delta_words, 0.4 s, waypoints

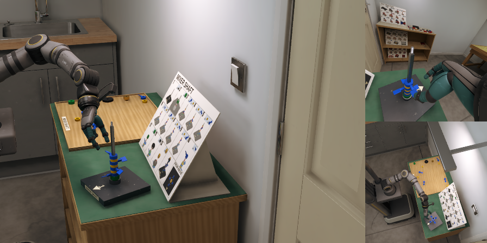R -240 616 1334, 47 86 -19, -38 0 -93, 27, tips 12 11 105, 13 65 106, 5 36 59. Base. Camera 760, 0 38 93, 100 0 0

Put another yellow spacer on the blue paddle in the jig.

R left 50 up 2 away 154 ccw 6 open 4t500499500i500504500m500501504 B500500500
